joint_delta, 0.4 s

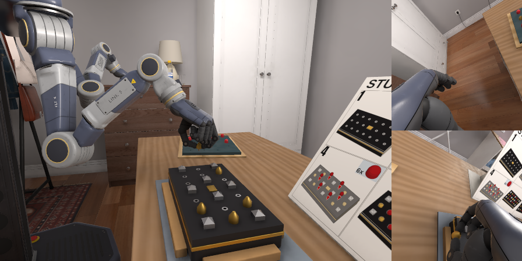R joints 70 21 -34 113 5 -92 13, 403 -481 80, 1 0 -100, 71 -71 1, 3, tips 18 33 106, 18 59 107, 6 45 64, -10 42 58, -22 41 52. L joints -59 59 65 135 -45 -108 -47, 401 175 194, 0 -1 -100, -100 0 0, 96, tips 15 12 123, 21 -106 124, 4 -106 125, -13 -107 122, -28 -104 102. Torso joints 454. Base. Camera 108 -942 248, 51 83 -21, 85 -52 0

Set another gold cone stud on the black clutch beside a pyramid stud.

R636497546494601504341497t500502498i501496498m500500500r500500500l500500500 L501501499499499500500500 B500500500
